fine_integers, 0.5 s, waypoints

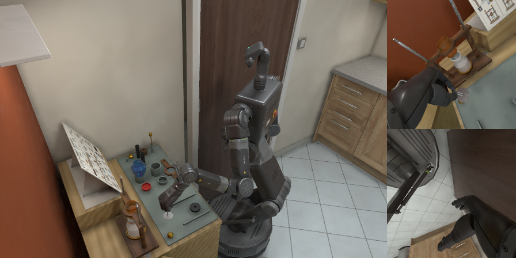R 91 -196 717, -81 -41 -42, 54 -26 -80, 96, tips 15 -12 123, 21 106 124, 4 106 125, -13 107 122, -28 104 102. L 139 639 948, 0 0 -100, -50 -87 0, 0, tips 15 -37 125, 16 -56 126, 7 -44 67, -10 -42 59, -22 -41 54. Base. Camera -422 1314 2055, 42 -68 -59, -85 -53 0
9141,-19611,71708,-17260,-16706,14671,9600,1493,-1202,12307,2112,10566,12424,394,10635,12532,-1255,10670,12162,-2816,10437,10222,13881,63872,94763,30331,-8132,-37,0,1508,-3687,12468,1632,-5585,12583,653,-4378,6717,-995,-4180,5939,-2160,-4098,5389,0,0,0

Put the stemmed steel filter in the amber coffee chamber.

9135,-19644,71698,-17252,-16710,14662,9600,1492,-1200,12307,2112,10562,12425,393,10631,12533,-1256,10666,12164,-2816,10434,10224,24293,71386,109753,29655,-10460,-4,0,1608,-4388,12268,1733,-4943,12384,653,-4379,6618,-1045,-4156,5842,-2110,-4083,5333,-2,2,1
